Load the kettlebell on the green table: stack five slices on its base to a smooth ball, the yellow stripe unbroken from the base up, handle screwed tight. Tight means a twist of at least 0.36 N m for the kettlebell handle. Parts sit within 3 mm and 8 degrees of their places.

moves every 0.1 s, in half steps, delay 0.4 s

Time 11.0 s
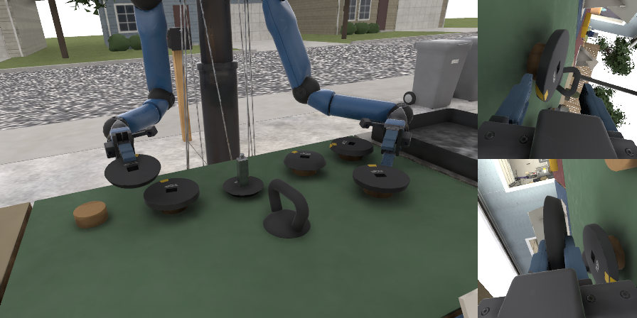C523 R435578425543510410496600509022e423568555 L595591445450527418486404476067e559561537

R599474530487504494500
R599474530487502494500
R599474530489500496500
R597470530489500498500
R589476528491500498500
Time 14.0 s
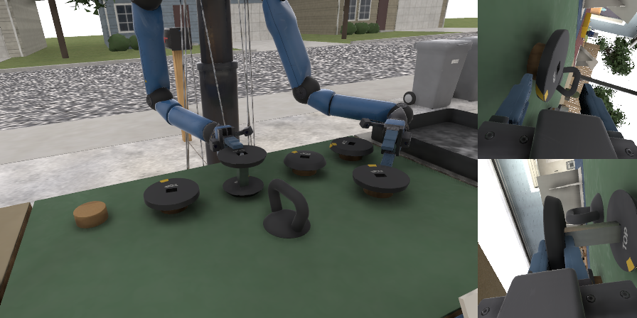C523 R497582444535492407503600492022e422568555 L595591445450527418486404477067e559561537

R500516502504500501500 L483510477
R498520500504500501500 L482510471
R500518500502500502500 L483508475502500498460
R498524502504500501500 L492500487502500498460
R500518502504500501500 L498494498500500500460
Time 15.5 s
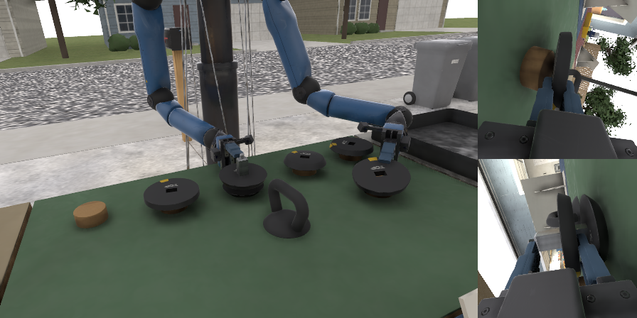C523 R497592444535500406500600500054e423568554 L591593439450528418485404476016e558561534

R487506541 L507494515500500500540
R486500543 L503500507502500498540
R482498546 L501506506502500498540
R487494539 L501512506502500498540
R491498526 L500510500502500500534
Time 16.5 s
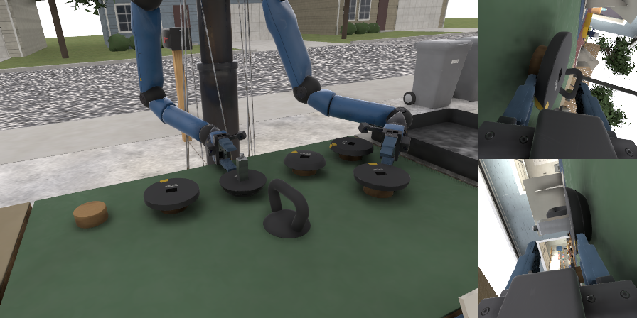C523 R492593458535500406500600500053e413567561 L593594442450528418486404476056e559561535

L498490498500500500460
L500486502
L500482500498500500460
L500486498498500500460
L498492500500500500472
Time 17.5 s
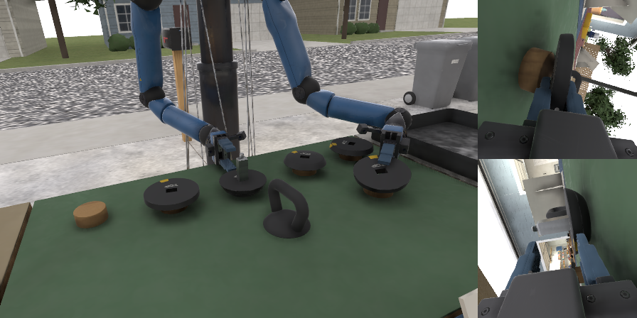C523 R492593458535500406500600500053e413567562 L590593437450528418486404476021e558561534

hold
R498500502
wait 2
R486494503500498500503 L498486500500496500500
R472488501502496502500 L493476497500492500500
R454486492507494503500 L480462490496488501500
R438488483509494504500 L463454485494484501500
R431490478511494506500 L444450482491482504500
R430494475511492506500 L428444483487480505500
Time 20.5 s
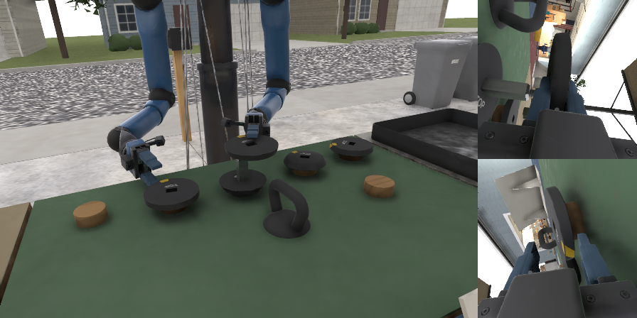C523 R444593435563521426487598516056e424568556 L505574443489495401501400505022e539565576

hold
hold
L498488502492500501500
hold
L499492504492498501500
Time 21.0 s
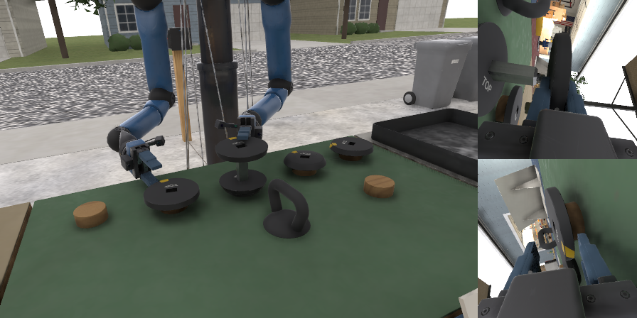C523 R444594435563521426487598516056e424568556 L500576445488495401500400505022e540565575

L499498506490498502500
L497506507
L497508505
L498508502
L498508502
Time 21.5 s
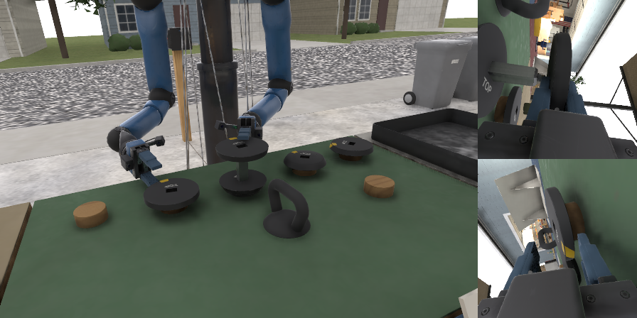C523 R444594435563521426487598516056e424568556 L500576446489492401501400507022e540565575

L498508502
L498504502
L498502500
L498494500
hold
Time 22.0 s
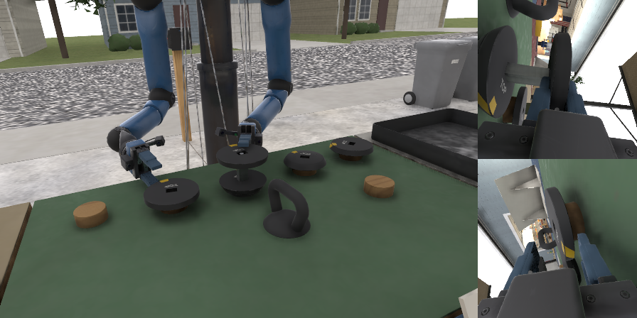C523 R444594435563521426487598516056e424568556 L500581446489492401502400508022e540565574

hold
R508500490 L500506502502498500510
R518504478 L500516502506498499500
R521506474 L500520500504500499500
R520504478500500500460 L500524500504500499500
R512500488500500500460 L500524502504500499500
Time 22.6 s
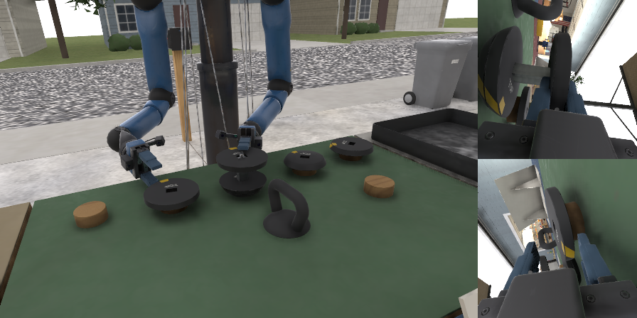C523 R444593435563521426487598516056e424568556 L500583446489492401501400508022e540565573

R504494497500500500460 L498520502504500499490
R500492502 L498510502
R498490502498500500462
hold
R500494500
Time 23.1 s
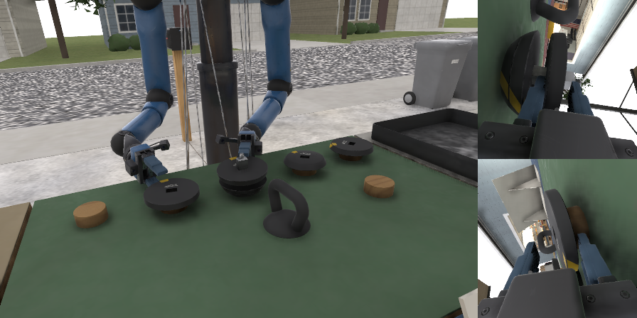C523 R448595429563521426487598516056e423568551 L500590446489499401500400501034e539566573

hold
R500496502500500500492
R498496502500500500492
R497496505 L501496504
R488494514 L501496514
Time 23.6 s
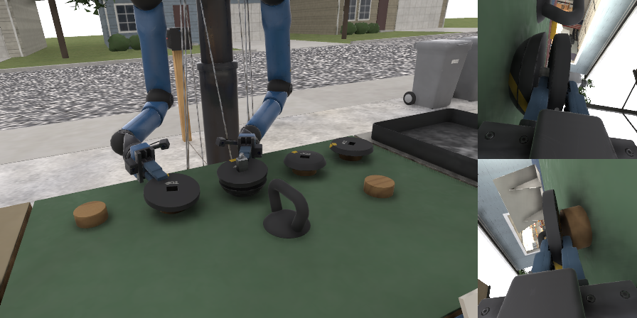C523 R448594429563521426487598516016e423568551 L500592446489501401500400499026e539566572

R479490526 L503496526
R480490526 L503502540
R491492518500500502540 L505506548
R498500511 L505506548
R497504505500500500500 L504500542
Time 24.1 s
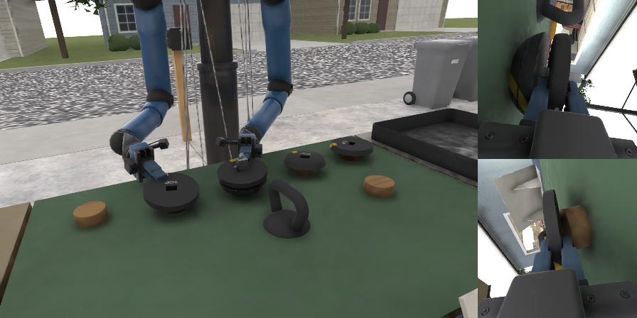C523 R447594430564520426487598516016e423568552 L500592446489500401500400500026e540566573

R498508500 L503500536
R502512500 L503500526
R508510490
R515508483 L500500502
R519506480
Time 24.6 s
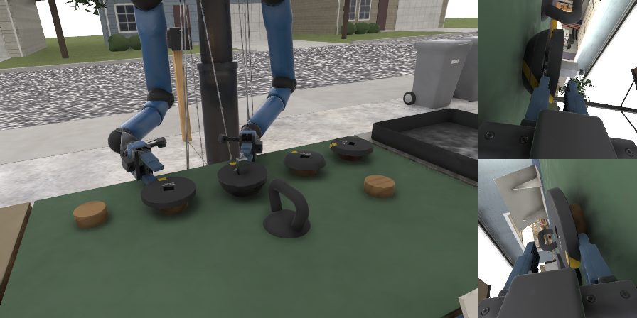C523 R445594433564521426487598516056e423568554 L501593458489500401500400500024e545563579

R517504481500500500460
R510498488500500500460
R504490497500500500460
R498486502
R498486502500500500460
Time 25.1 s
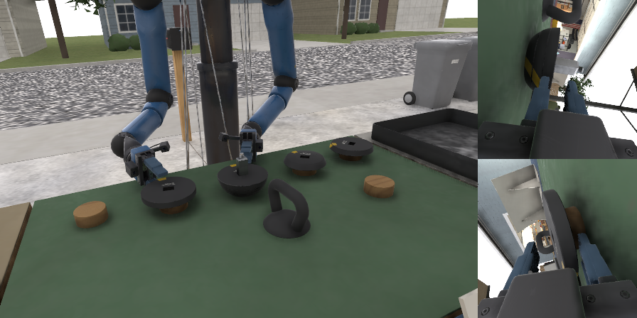C523 R449596429564521426487598516056e423568551 L501593460489500401500400500024e547562581

R500488500500500500462
L500500502
hold
hold
hold
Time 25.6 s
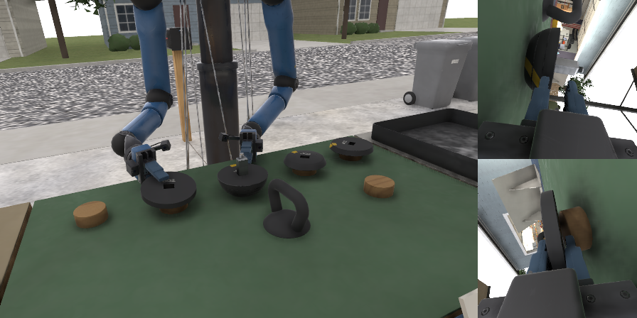C523 R449594428564521426487598516021e423568550 L501593460489500401500400500024e547563581

hold
hold
hold
R502496500
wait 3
R502484502498500498500 L509486506498496502532
R505470503495500497500 L524470510496492503500
R515454505491500494500 L543458514495486505500
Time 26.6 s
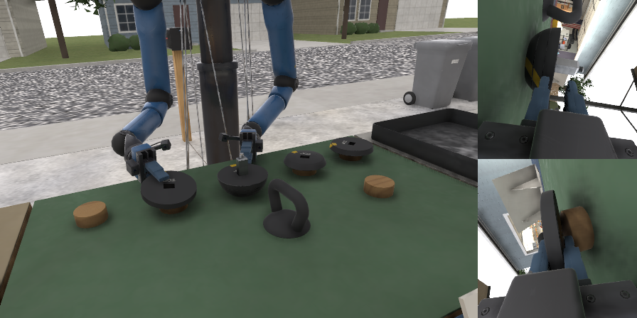C523 R450594428563521426487598516021e423568550 L501593460489500401500400500024e547563581

R529446513488498490500 L563450519493480507500
R546434518483496487500 L581450528493474507500
R562432525483492485500 L592454536495468507500
R575438529483490485500 L596464543500466508500
R583446531483490485500 L595476549501466508500
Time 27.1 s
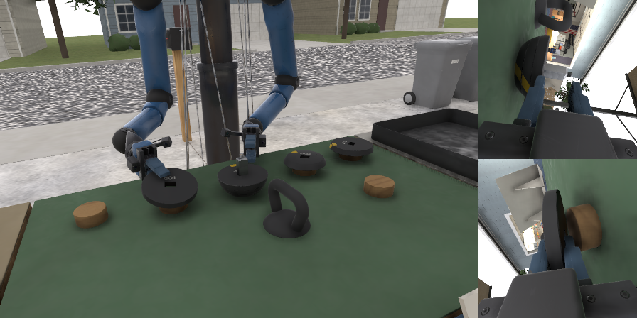C523 R451591428563519425488598515022e423568551 L507588461495498400502400502042e549561584

R588456534485488485500 L594488558505466505500
R586462535485486485500 L593498562511466504500
R579470532488488488500 L588508565513466504500
R573478529490488492500 L581516564514466501500
R562488525493490493500 L575524563514466501500
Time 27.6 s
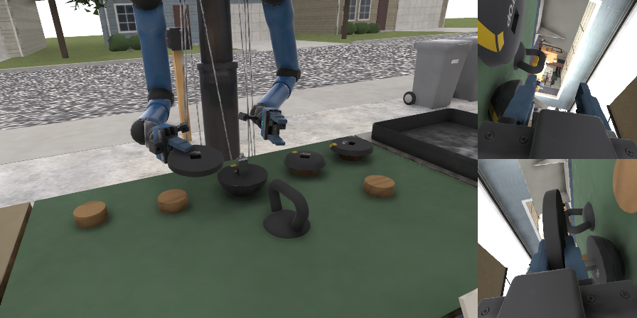C523 R469576434569503428498600502022e423568556 L531577471524497403509400505056e552555596

R546496520495492495500 L572530560514466501500
R527504513 L567536553514466501500
R511504506497498496500 L560540546514466501500
R503498504497500496500 L549538533513470502500
R500492502 L541536521509474502500
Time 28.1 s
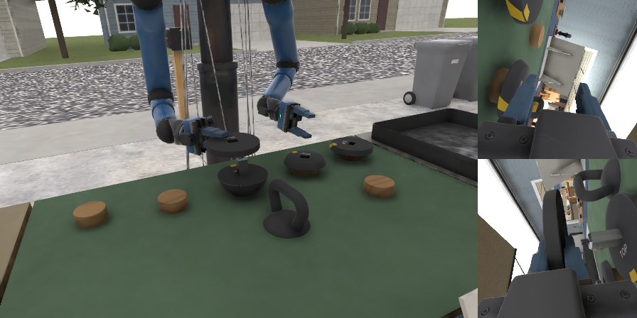C523 R491572442577493436505600496022e422568555 L555580488553510416511401495056e552548607

L530528509504480501500
R500488502495500495500 L519520503502486502500
R500488502495500493500 L508510500
L502502502
R499488504495500495500 L500498502500500500500
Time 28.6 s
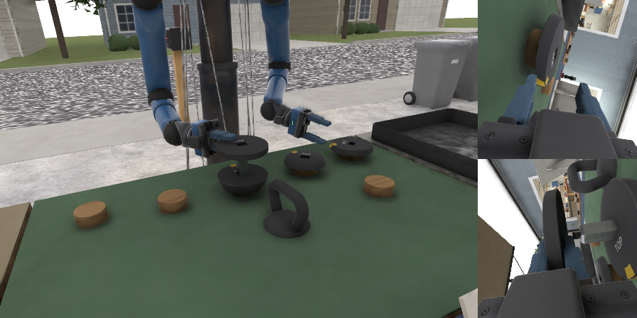C523 R495575443578494437505600497022e422568555 L570591498574520436516402487056e542550608

R498488502
R500490502495500495500
hold
hold
R498488502
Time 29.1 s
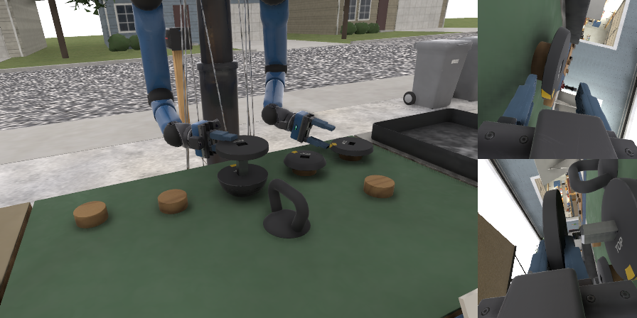C523 R495575443578493437506600496022e422568555 L573594498578521441517402487056e539552606

hold
L499498504
hold
L499498504
R500490502495498495500
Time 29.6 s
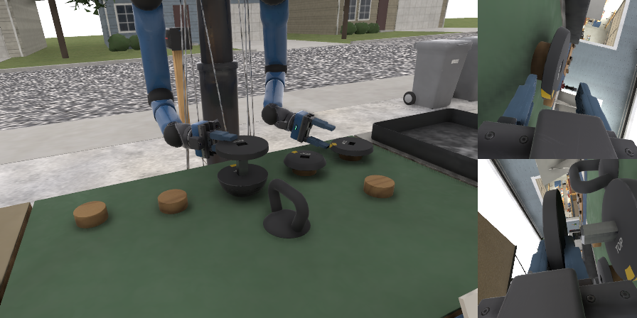C523 R495575443578492437506600496022e423568555 L573594498578521441517402487056e539552606

hold
hold
R499498504
R499506506
R501512504
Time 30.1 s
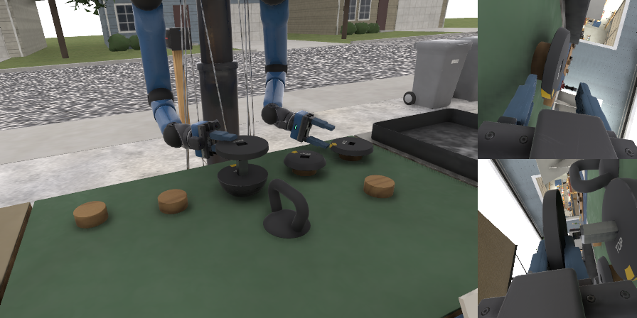C523 R495575443578492438507600495022e423568555 L573593498578521441517402487056e540551606

R500510502
R500508502
R498506502
R500506502
R500504502
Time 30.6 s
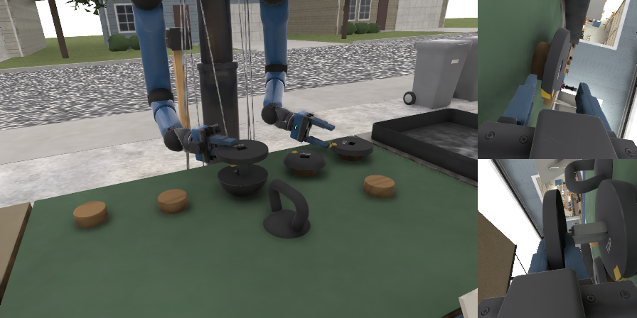C523 R495579443578492438507600495022e423568554 L573593498578521441517402487056e540551606

R500504502
hold
hold
hold
R500498502503500504510 L513500495
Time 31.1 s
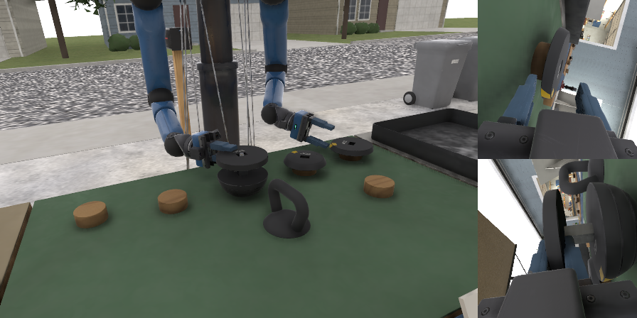C523 R494583444578492438507600495022e423568553 L573593498578521441517402487056e540551606

R500504502503500506506 L528502487
R500506500502500502500 L529504482
R500502500502500502500 L525504483500500500460
R500502502500500502500 L515500491500500500460
R500498502 L504496499500500500460
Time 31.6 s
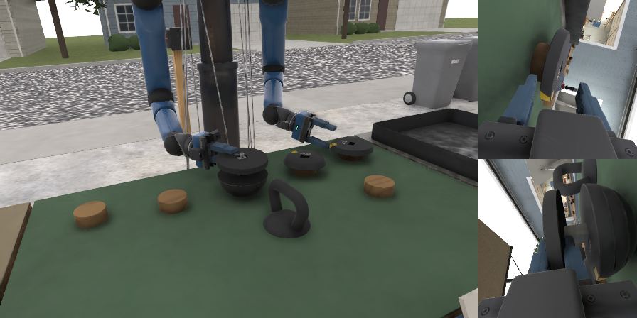C523 R494585444578497438503600498022e423568554 L575594497578521441517402487056e537552606

R500498502500500500500 L499494504
L498490502500500500466
hold
hold
hold
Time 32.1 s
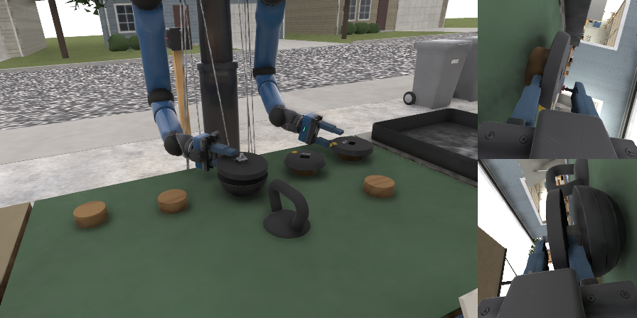C523 R494587443578500438500600500030e423568554 L579595494578522441517402487036e526554603

L500498502500500500492
hold
L497498505
R492498510 L484494513
R483500517 L473492521
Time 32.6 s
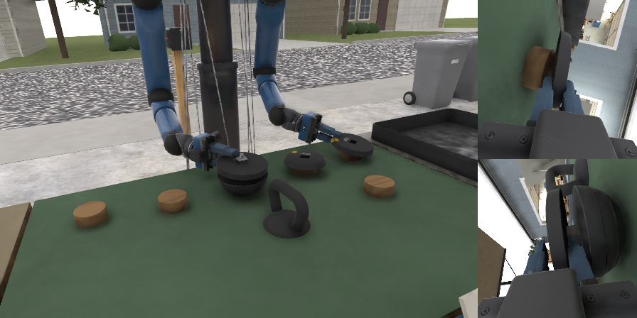C523 R494587443578500438500600500030e423568554 L579593494578521441517402487016e526554603

R474504523 L477492521
R468506526 L488496512500500502540
R466504527 L493502507500500502500
R466498527 L495506505
R472498524 L497508505
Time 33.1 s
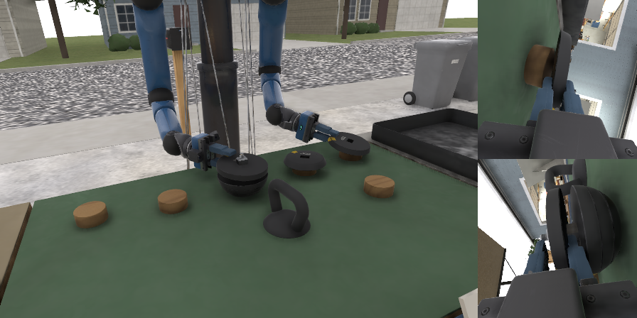C523 R493587445578500438499600500030e422568555 L577593496578520441516402487016e532553605

R477498521 L500508502
R486498513 L507508497
L518506486
L523506481
L521504484500500500460
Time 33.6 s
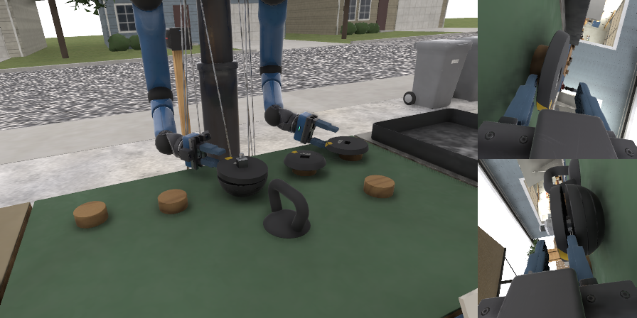C523 R485588451578500438500600500028e421567562 L576595497578521441517402487056e533552605

L513498492500500500460
L502490500500500500460
L498486502
L500486500500500500460
L500488498500500500460
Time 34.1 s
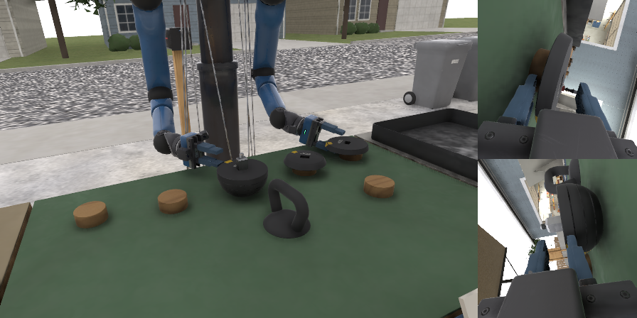C523 R484589452578500438500600500028e421567564 L580596493578521441517402487056e525555602

hold
hold
hold
hold
hold
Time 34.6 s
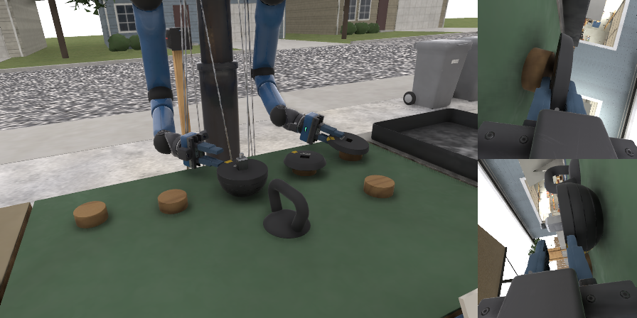C523 R484588452578500438500600500028e421567564 L580594493578521441517402487021e524554602

hold
hold
R498502500 L500496498
hold
R498500498
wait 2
R486490501 L495486497500502500500
R469482500498502502500 L489472494500506498500
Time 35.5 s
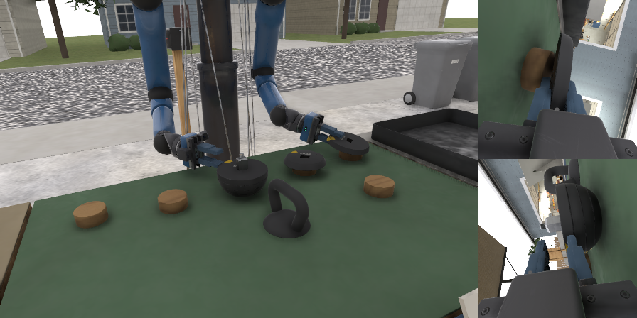C523 R484589452578500438500600500028e421567564 L581594493578521441517402487021e525554602

R448478496499504506500 L473460485497512496500
R433472488502506510500 L453454476495518495500
R419470481507506517500 L436448463490526492500
R412472476512508522500 L422448454490530490500
R412476474517510523500 L411452448490532490500
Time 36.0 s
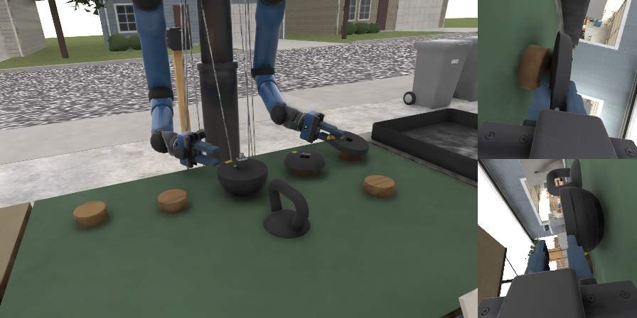C523 R481587452578501437499600500028e421567565 L580592492577522440517402486021e525554603

R416478473519512525500 L406458444488532490500
R422482474519512527500 L406464442486528490500
R427484477521514525500 L404464443486526492500
R429486479521518523500 L404466445486522492500
R431486478520522521500 L404470447484518493500
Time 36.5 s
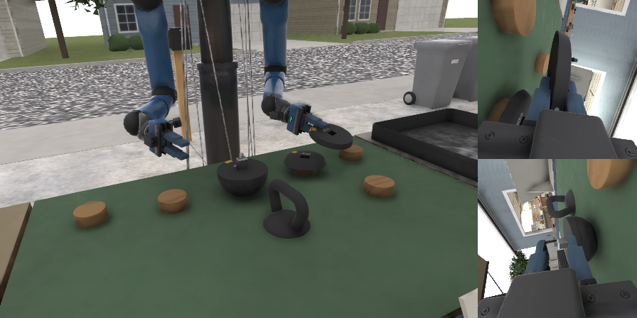C523 R459580446572519433482598509028e424567565 L561581482561518423511402486022e540553604

R433486480520522519500 L403472447484516493500
R435488480519524517500 L404474447484514493500
R435490478519526515500 L407476448485510495500
R435490480519526513500 L407478450487508494500
R441494481516524509500 L411484452487506494500
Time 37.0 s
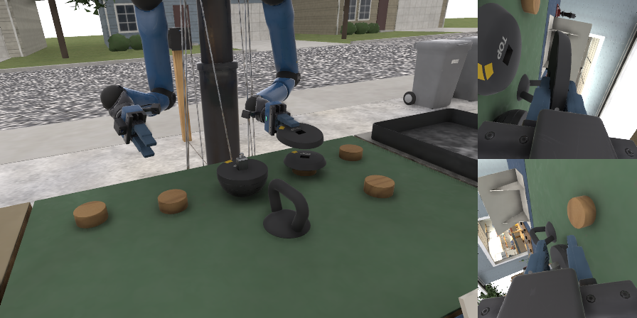C523 R438576440554547430464588532028e424568557 L535575467542508410504400493021e550559588

R452500483514520508500 L420488456487504496500
R467506488511514504500 L434494466489504498500
R484508493509508502500 L448498475
R495504497 L469502486493502497500
R500500502500502502500 L484502493
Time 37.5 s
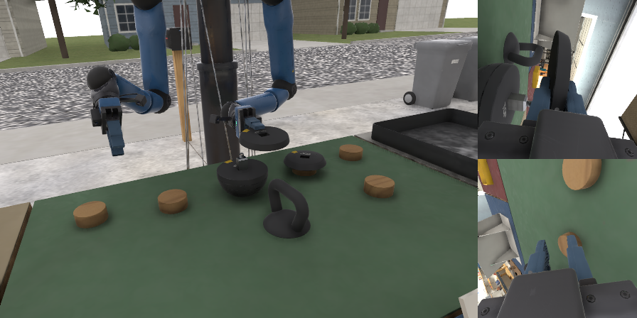C523 R421573433530565430464575555028e421567545 L510572452534498406499400502021e542566567

L494500499493500497500
R501496504 L498494502
hold
hold
L500492502493500497500
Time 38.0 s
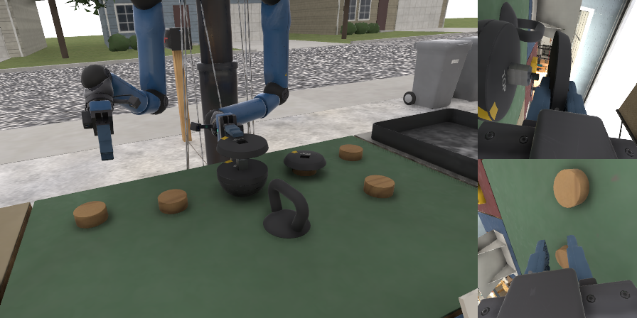C523 R416575431523571433467570563028e420567541 L497574445532495405498400504021e534568558

L500492502491500498500
hold
R501498504 L500490502493500497500
hold
R499498504
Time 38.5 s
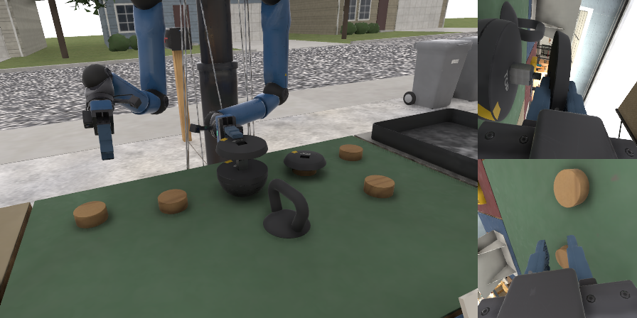C523 R416575431523571433467570563028e420567541 L497575445532494405498400506021e534568558

hold
hold
L499502504493504497500
L499514504491508498500
L501516504
L500512502
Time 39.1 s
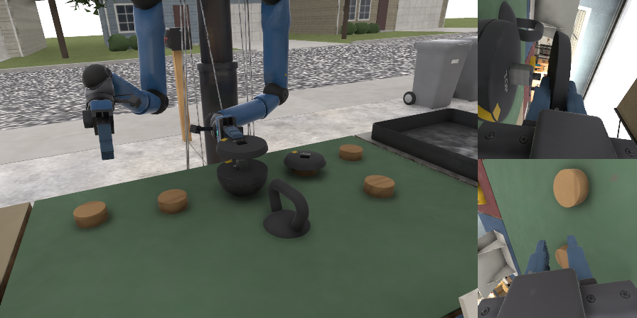C523 R416575431523571433467570563028e420567542 L497574445532493405498400507021e533568558

L498510502
L498510502
L500508502
L500504502
R500498502 L500502502
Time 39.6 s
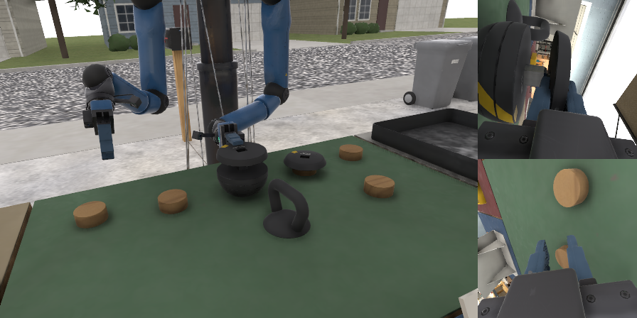C523 R416575431523571433467570563028e420567542 L497580445528492404498400508021e534568558

hold
hold
hold
hold
hold
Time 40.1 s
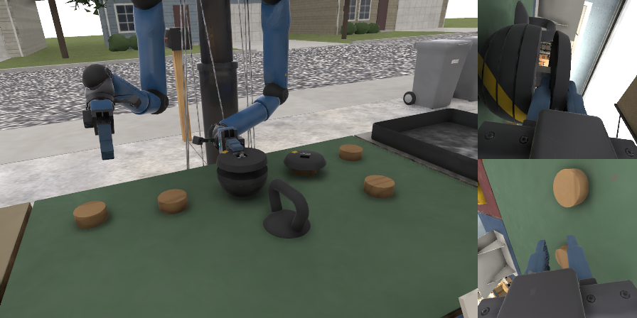C523 R416575431523571433467570563028e420567542 L497583445528492404498400508021e533568558

L501488504
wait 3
L498494502504500501510
L498494502507500503507
L498492502504500501500
L501496504504500499500
